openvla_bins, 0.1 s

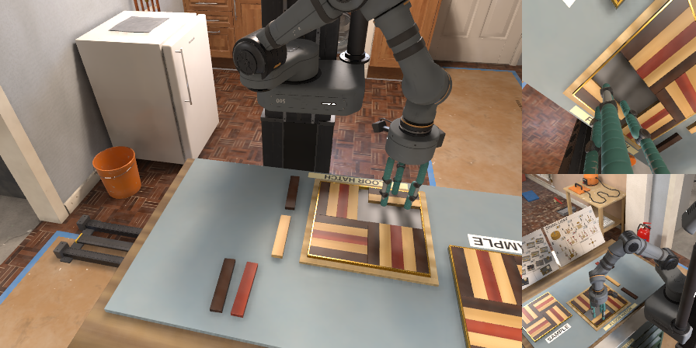R 327 57 895, 3 77 64, -23 63 -74, 47. Base. Camera 667, -4 -77 -64

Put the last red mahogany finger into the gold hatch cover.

128 127 127 128 128 128 100 128 128 128
